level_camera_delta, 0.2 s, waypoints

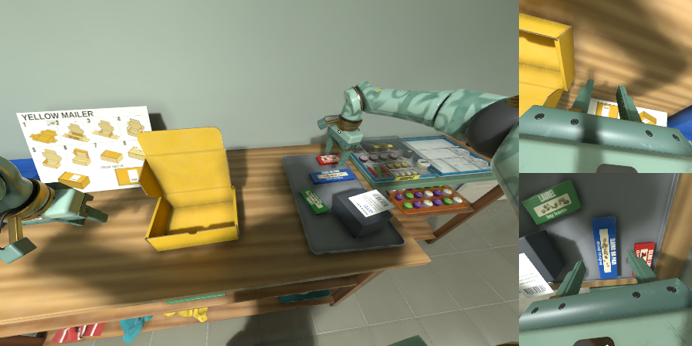R 277 385 514, -2 100 5, -29 -6 96, 73. L -403 360 230, -5 94 33, -99 1 -15, 40. Base. Head -13 42. Camera 514, 0 68 74, 100 0 0

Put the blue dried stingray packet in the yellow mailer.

R529514515494514499500 L500500500 B500500500
